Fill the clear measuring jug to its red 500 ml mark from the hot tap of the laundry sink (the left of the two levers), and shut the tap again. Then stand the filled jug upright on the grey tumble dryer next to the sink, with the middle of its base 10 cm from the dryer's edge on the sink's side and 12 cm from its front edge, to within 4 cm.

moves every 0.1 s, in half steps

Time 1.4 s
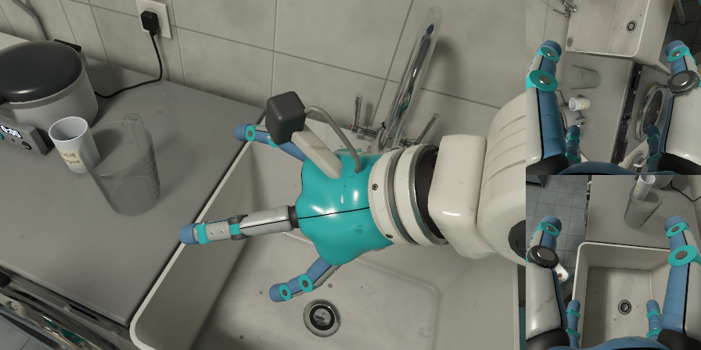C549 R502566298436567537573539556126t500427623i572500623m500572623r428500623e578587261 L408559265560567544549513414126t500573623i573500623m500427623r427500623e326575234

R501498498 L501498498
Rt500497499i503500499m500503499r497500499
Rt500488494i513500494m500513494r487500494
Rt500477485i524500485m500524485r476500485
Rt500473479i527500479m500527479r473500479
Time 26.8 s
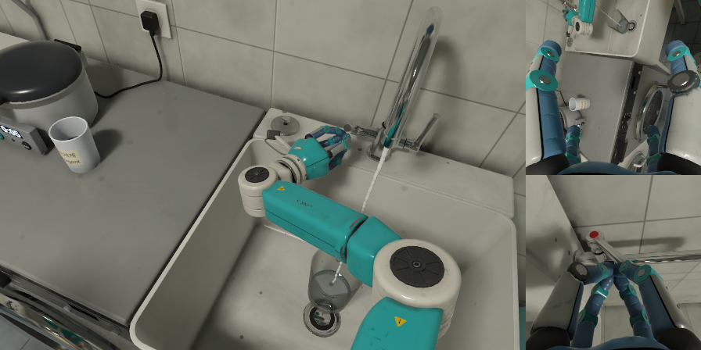C549 R542626385575502566552436443003t500492622i507500623m500508623r493500623e548604297 L408559265560567544549513414126t500573623i573500623m500427623r427500623e326575234

Ri496500497
hold
hold
hold
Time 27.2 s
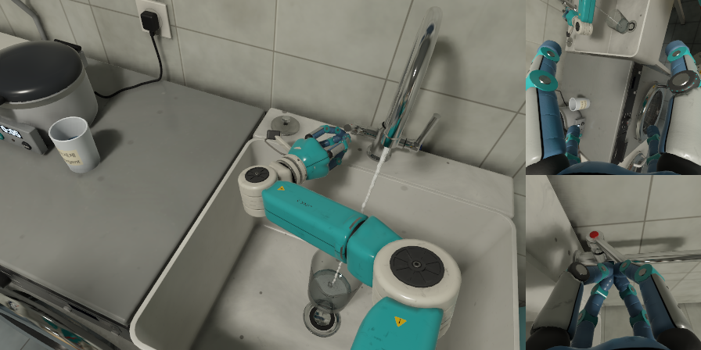C549 R542626385575502566552436443002t500492622i507500622m500508623r493500623e548604297 L408559265560567544549513414126t500573623i573500623m500427623r427500623e326575234

hold
hold
Rt500503499
Rm500496498
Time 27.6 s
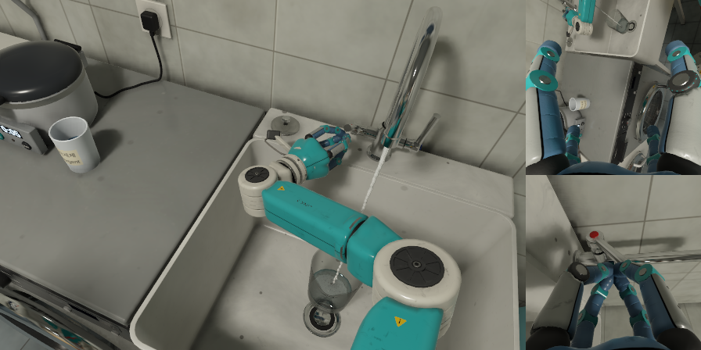C549 R542626385575502566552436443002t500492622i507500622m500508623r493500623e548604297 L408559265560567544549513414126t500573623i573500623m500427623r427500623e326575234

hold
hold
hold
hold
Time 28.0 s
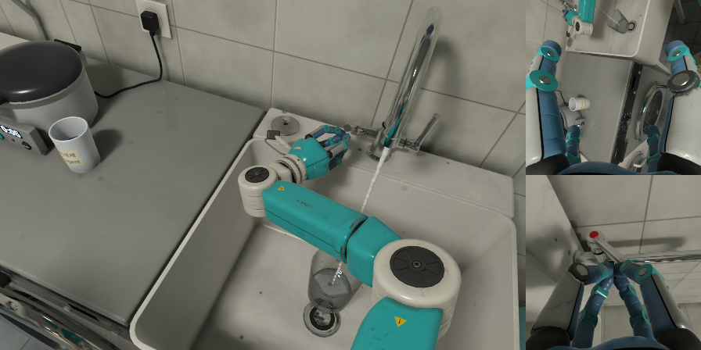C549 R542626385575502566552436443002t500492623i507500622m500508623r493500623e548604297 L408559265560567544549513414126t500573623i573500623m500427623r427500623e326575234

hold
hold
hold
hold
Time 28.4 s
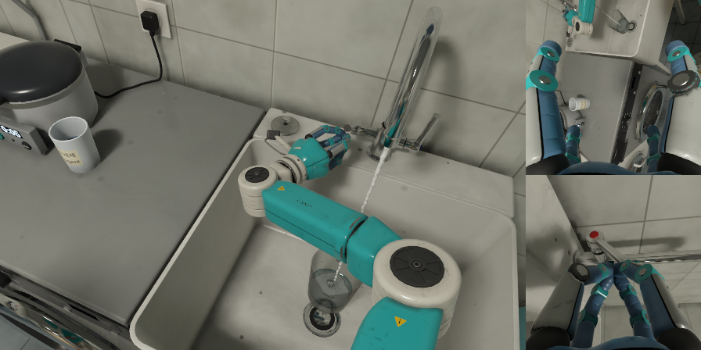C549 R542626385575502566552436443002t500492623i507500622m500508623r493500623e548604297 L408559265560567544549513414126t500573623i573500623m500427623r427500623e326575234

hold
hold
hold
hold
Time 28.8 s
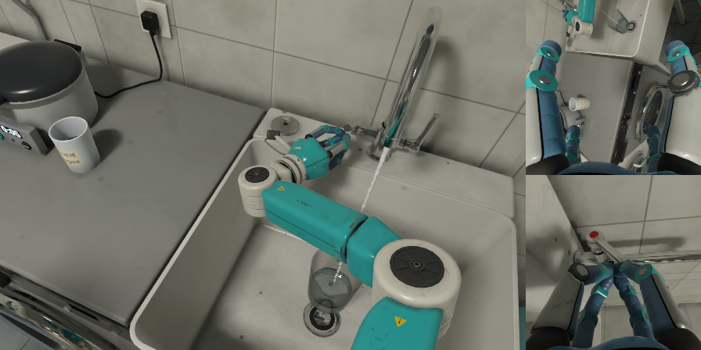C549 R542626385575502566552436443002t500492623i507500622m500508623r493500623e548604297 L408559265560567544549513414126t500573623i573500623m500427623r427500623e326575234

hold
hold
Ri495500498
hold
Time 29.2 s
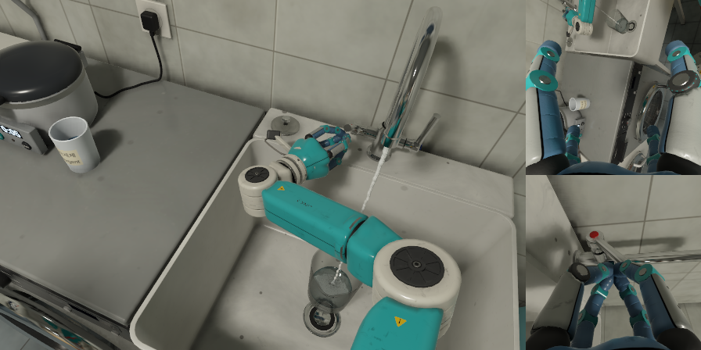C549 R542626385575502566552436443002t500492623i507500622m500508623r493500623e548604297 L408559265560567544549513414126t500573623i573500623m500427623r427500623e326575234

Rr506500497
hold
hold
hold
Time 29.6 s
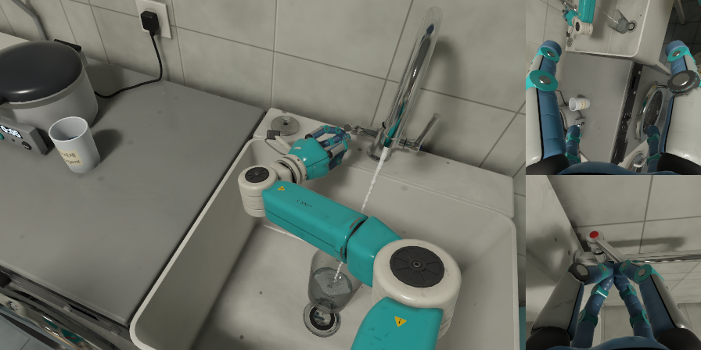C549 R542626385575502566552436443002t500492623i507500623m500508623r493500623e548604297 L408559265560567544549513414126t500573623i573500623m500427623r427500623e326575234

hold
hold
hold
hold
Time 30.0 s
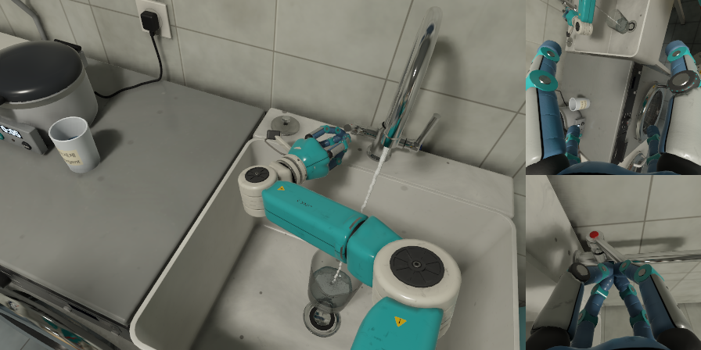C549 R542626385575502566552436443002t500492623i507500623m500508623r493500623e548604297 L408559265560567544549513414126t500573623i573500623m500427623r427500623e326575234

hold
hold
hold
hold
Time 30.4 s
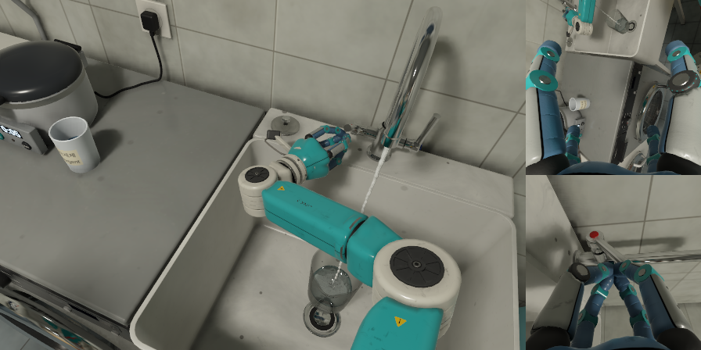C549 R542626385575502566552436443002t500492623i507500623m500508623r493500623e548604297 L408559265560567544549513414126t500573623i573500623m500427623r427500623e326575234

hold
hold
hold
hold
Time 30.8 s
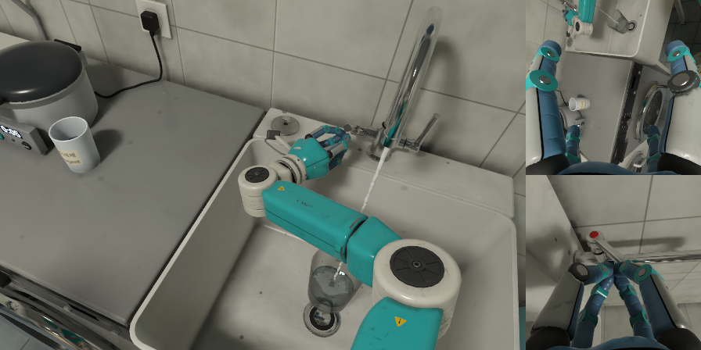C549 R542626385575502566552436443002t500492623i507500623m500508623r493500623e548604297 L408559265560567544549513414126t500573623i573500623m500427623r427500623e326575234

hold
hold
hold
hold
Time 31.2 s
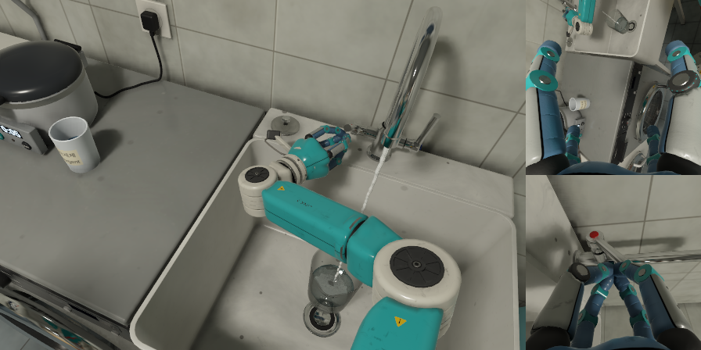C549 R542626385575502566552436443002t500492623i507500623m500508623r493500623e548604297 L408559265560567544549513414126t500573623i573500623m500427623r427500623e326575234

hold
Rt500503498
hold
hold
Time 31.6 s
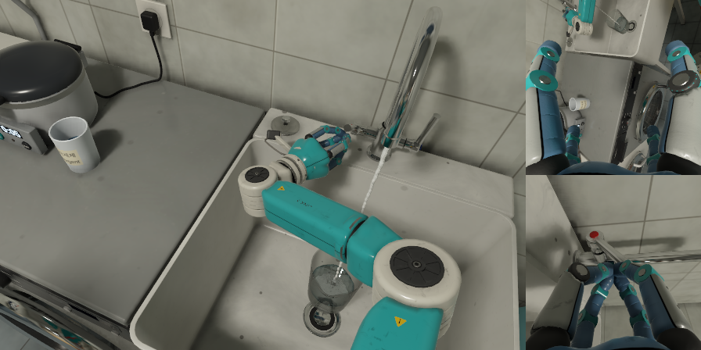C549 R542626385575502566552436443002t500492622i507500623m500508623r493500623e548604297 L408559265560567544549513414126t500573623i573500623m500427623r427500623e326575234

hold
hold
hold
hold
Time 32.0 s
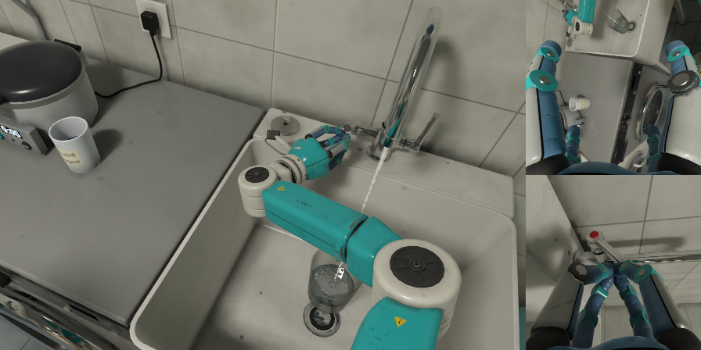C549 R542626385575502566552436443002t500492622i507500623m500508623r493500623e548604297 L408559265560567544549513414126t500573623i573500623m500427623r427500623e326575234

hold
hold
hold
hold
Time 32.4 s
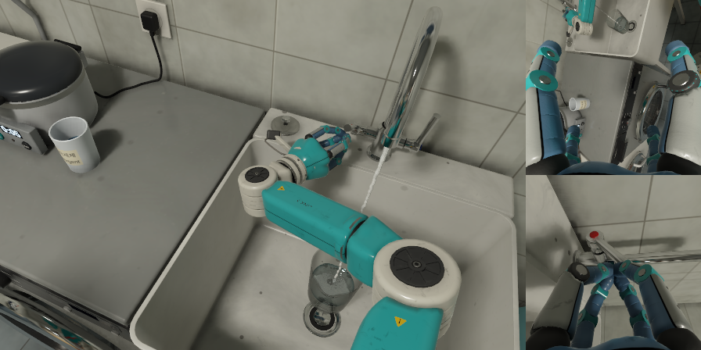C549 R542626385575502566552436443002t500492622i507500623m500508623r493500623e548604297 L408559265560567544549513414126t500573623i573500623m500427623r427500623e326575234

hold
hold
hold
hold
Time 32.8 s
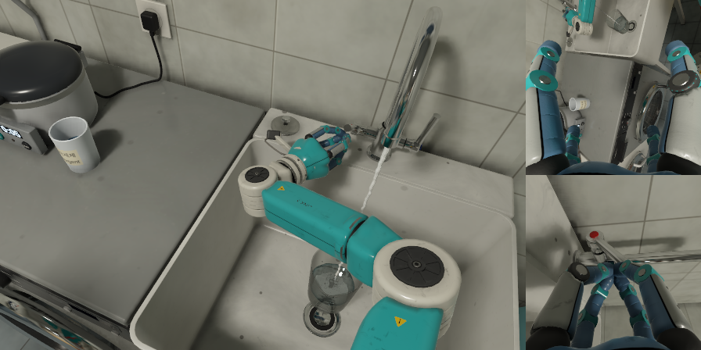C549 R542626385575502566552436443002t500492622i507500623m500508623r493500623e548604297 L408559265560567544549513414126t500573623i573500623m500427623r427500623e326575234

hold
hold
hold
hold
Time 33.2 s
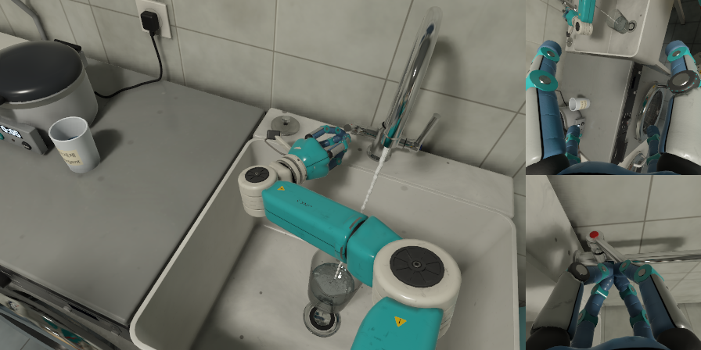C549 R542626385575502566552436443002t500492622i507500623m500508623r493500623e548604297 L408559265560567544549513414126t500573623i573500623m500427623r427500623e326575234

R504494501
R508488506
R511472516488498499500
R512458524477496497500
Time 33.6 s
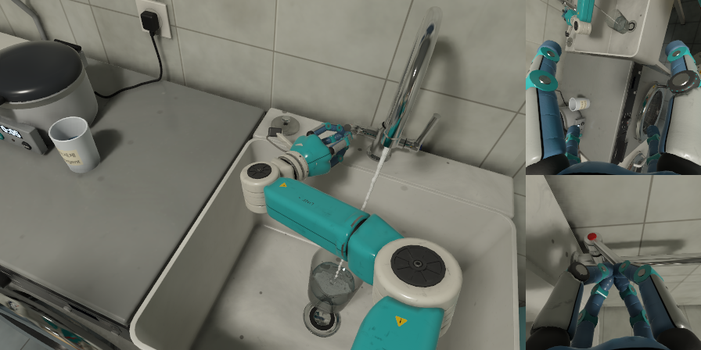C549 R543624386575505566552434446002t500492622i506500622m500508623r493500623e548603297 L408559265560567544549513414126t500573623i573500623m500427623r427500623e326575234

R517452533474494498500
R519456537474492501500e499464502
R520464540476490502500m500496498
R519472537479490504500t500503499i497500498
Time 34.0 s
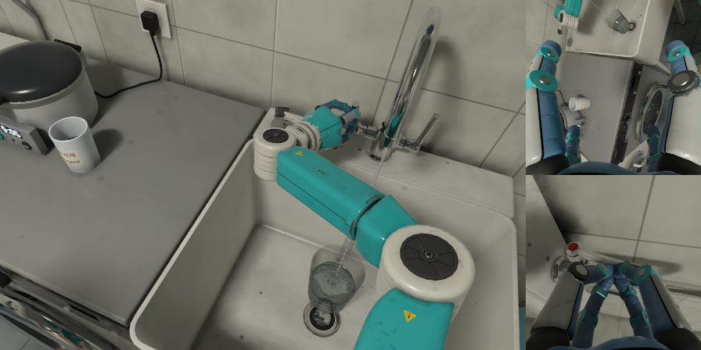C549 R546617394571518568554425462002t500492622i506500622m500508623r493500623e548597297 L408559265560567544549513414126t500573623i573500623m500427623r427500623e326575234

R516482532484492505500
R513488522489494504500
R502494504
R493496490m500497499
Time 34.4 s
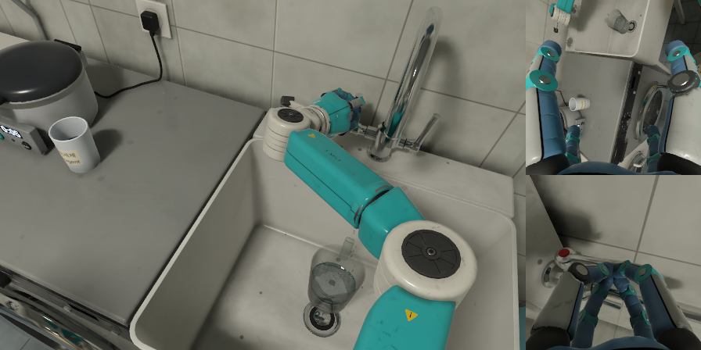C549 R548615397568525569558424471002t500492623i506500622m500508622r493500623e547595297 L408559265560567544549513414126t500573623i573500623m500427623r427500623e326575234

R485498474501500498500t500497500i504500500m500503500r499500499
R479494459t500487501i516500502m500515501r487500501
R481494463504500498500t500481500i523500501m500522500r479500500 L501496496
R487498475t500484500r480500500
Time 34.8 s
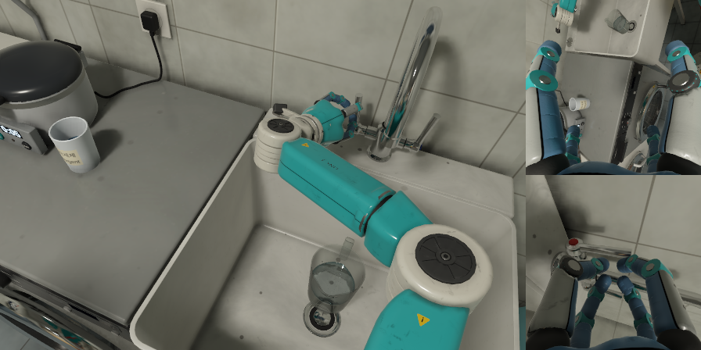C549 R544615391568524569557424470025t500481623i519500623m500519623r484500623e551594295 L408559265560567544549513414126t500573623i573500623m500427623r427500623e326575234

R494498488r487500500
R499496494i505500500m500505500r494500500
Ri501500500m500501500
hold
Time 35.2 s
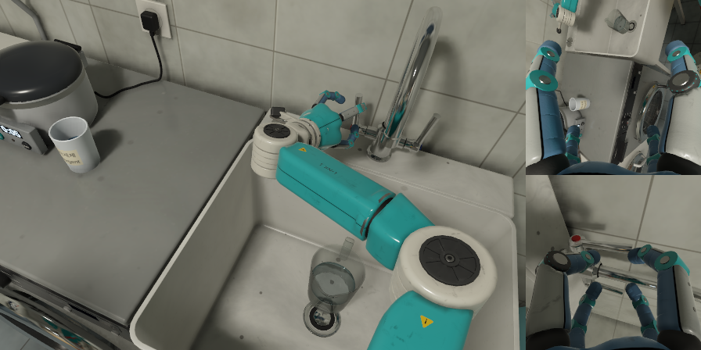C549 R543615389568523569557424470045t500472623i530500623m500530623r471500623e551594295 L408559265560567544549513414126t500573623i573500623m500427623r427500623e326575234

R500498497t500495500i505500500m500504500r495500500
R497504488495500504500t500486500i513500500m500513500r487500500
R492508474492498507500t500479500i520500500m500520500r479500500
R490514457487496510500t500475500i524500500m500525500r475500500
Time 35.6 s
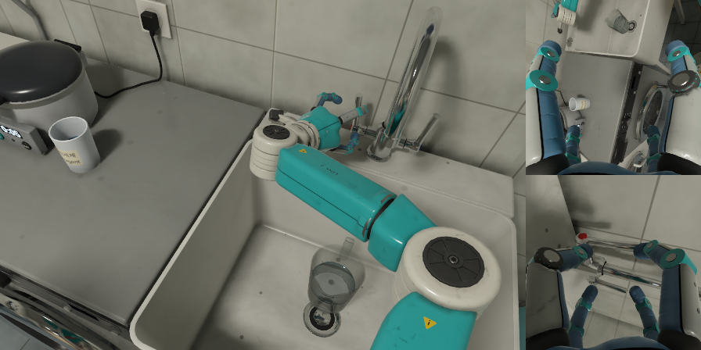C549 R542616387567527569559424472068t500459623i540500624m500540623r460500623e553594294 L408559265560567544549513414126t500573623i573500623m500427623r427500623e326575234

R487522445482494514500t500474500i527500500m500527500r473500500
R484528438480494517500t500474499i527500498m500527498r472500498e531478473 Le498500499
R487534435477494520500t500476494i527500492m500527493r472500492
R492538438477492520500t500480491i521500490m500521490r478500490
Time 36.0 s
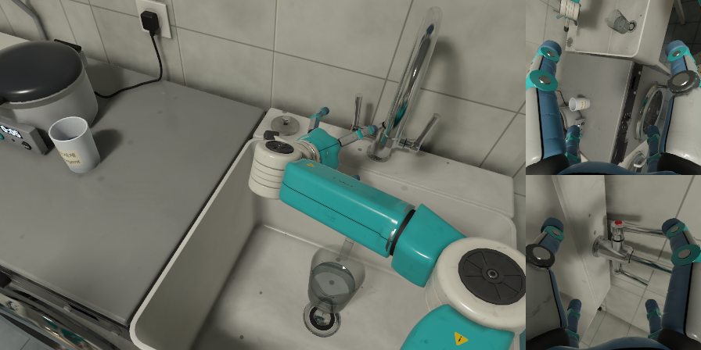C549 R539623374559544567569429486126t500426622i573500622m500574622r426500622e559590288 L408559265560567544549513414126t500573623i573500623m500427623r427500623e326574234

R493544442476492519500t500487492m500513492
R495548446476494519500m500507496
R499550449477494520500t500497498
R505552454477492520500t500500499
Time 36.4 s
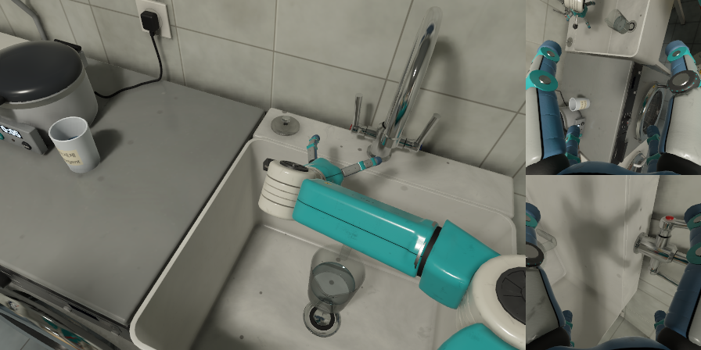C549 R538634363548563561579439502126t500413614i586500614m500587614r414500614e565587282 L408559265560567544549513414126t500573623i573500623m500427623r427500623e326575234

R508556456477492520500t500501500
R511562458477492520500
R513564462476492519500
R518566466476494519500
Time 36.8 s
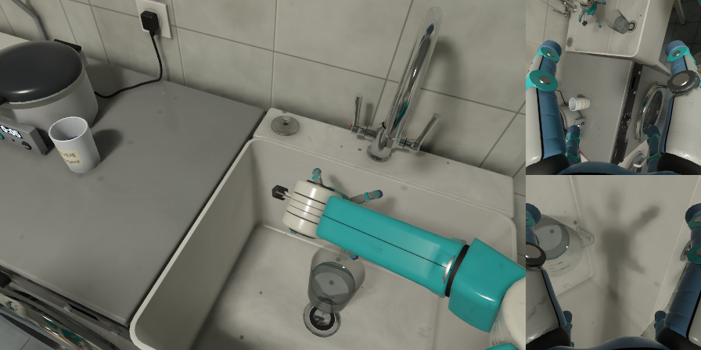C549 R539648354534579551586452517126t500413614i586500614m500587614r413500614e569585276 L408559265560567544549513414126t500573623i573500623m500427623r427500623e326574234

R519568469477494520500
R519568469477492520500
R519566469478492519500
R517562470480494517500
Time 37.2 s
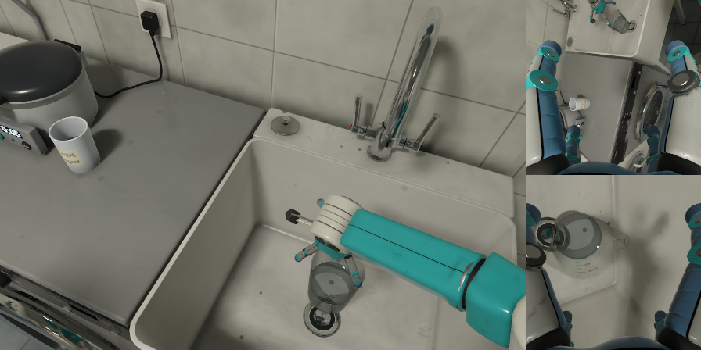C549 R543664347520591538591469528126t500414614i586500614m500587615r413500614e571585273 L408559265560567544549513414126t500573623i573500623m500427623r427500623e326574234

R517552475481494516500
R512538481486494512500
R507526488492496507500
hold
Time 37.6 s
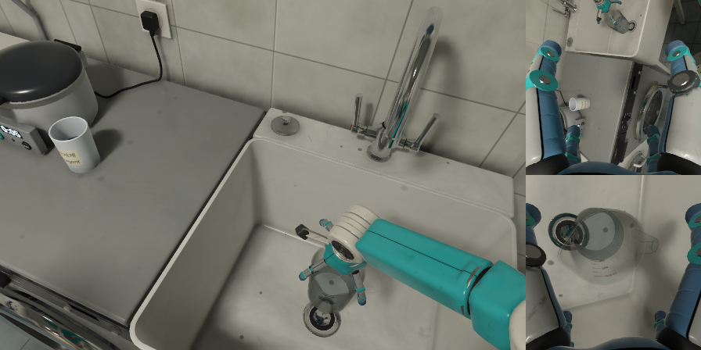C549 R545673343510595528592480534126t500414614i586500614m500587615r413500614e572587273 L408559265560567544549513414126t500573623i573500623m500427623r427500623e326574234

R501502498499500502500
hold
hold
R501512498t500502502i497500502m500496502r504500502
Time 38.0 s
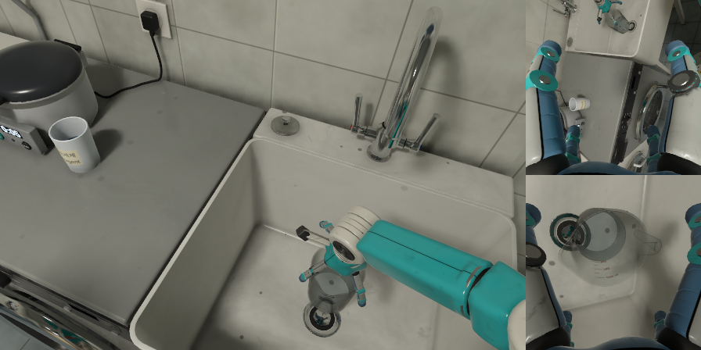C549 R545674343510596528592481535126t500414614i586500614m500587615r413500614e572587273 L408559265560567544549513414126t500573623i573500623m500427623r427500623e326574234

R500528500t500503503i497500503r504500503
R502540501t500499499i500500501r501500500e493518512
R503546502t500507503i489500506m500486507r512500506
R502548504t500502501i499500501m500499501r501500501
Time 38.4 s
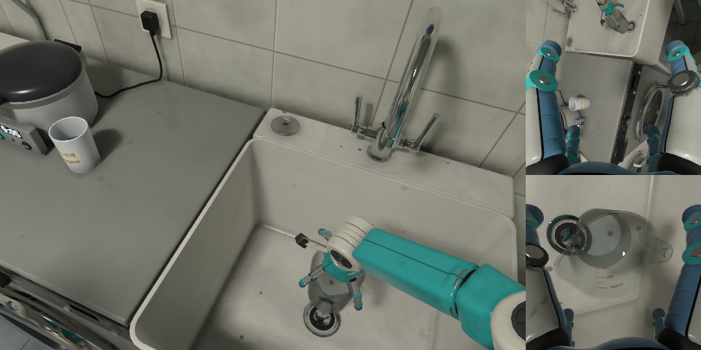C549 R546682343509596528592481535126t500416616i583500617m500581618r418500617e571592275 L408559265560567544549513414126t500573623i573500623m500427623r427500623e326575234

R503548502t500507504i488500505m500491504r509500505
R503540500t500498500i503500498m500506497r496500498
R502530501
R502514501m500506497
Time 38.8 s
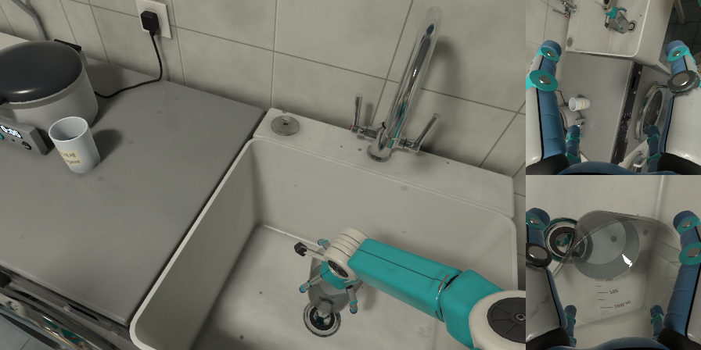C549 R546692344510596528592481534126t500418618i580500618m500581618r420500618e569597277 L408559265560567544549513414126t500573623i573500623m500427623r427500623e326575234

hold
hold
Rt500507504i498500502m500496503r502500502
Rt500514506i490500506m500488506r510500506
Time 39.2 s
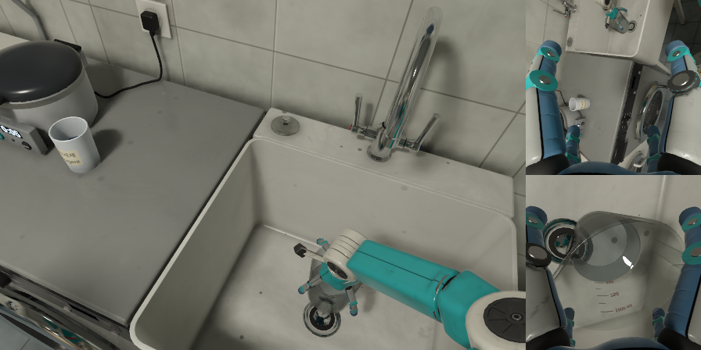C549 R546692344510596528592481535126t500418618i582500617m500582617r418500617e569598278 L408559265560567544549513414126t500573623i573500623m500427623r427500623e326575234

Rt500513505i489500506m500488506
Ri488500505m500488504r511500505
Rt500503501i501500500m500498501r511500502
Rt500502501m500504499r512500501
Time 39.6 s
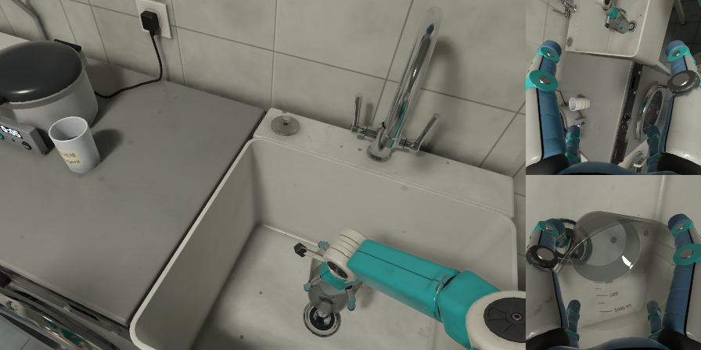C549 R546692344510596528592481534126t500431623i575500621m500572622r430500623e569598278 L408559265560567544549513414126t500573623i573500623m500427623r427500623e326575234

Rt500503500r512500500
Rt500505500m500503499r511500500
Rt500509500r510500500
Rt500509500r499500500
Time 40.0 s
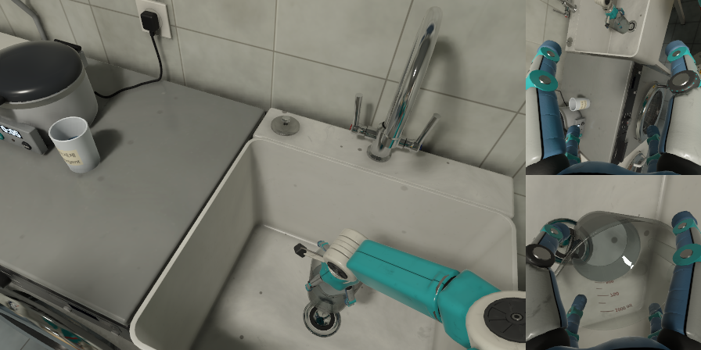C549 R546692344510596528592481534126t500437624i578500621m500577621r443500623e569598278 L408559265560567544549513414126t500573623i573500623m500427623r427500623e326575234

Rt500507500r498500500
R500498500t500501500i496500502m500497501r502500500
Rt500507502i476500507m500477507r523500500
Rt500522502i454500507m500456507r542500494
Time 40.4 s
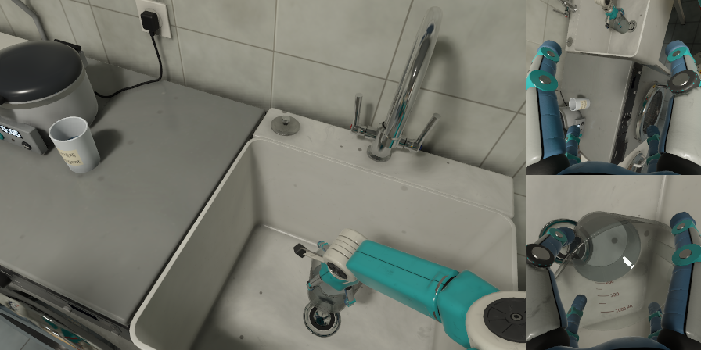C549 R546692344510596528592481535119t500441624i576500622m500574622r443500623e569598278 L408559265560567544549513414126t500573623i573500623m500427623r427500623e326575234

Rt500534498i440500501m500443501r554500485
Rt500534497
Rm500449501
Ri443499501r553499485
